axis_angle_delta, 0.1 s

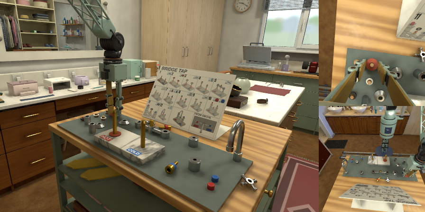R 977 123 905, 0 0 -100, -1 -100 0, 46. Camera 323 -681 1257, 75 59 -30, 63 -78 4

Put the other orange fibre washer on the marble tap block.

position: 0.0 0.0 0.4; gripper: 3.7
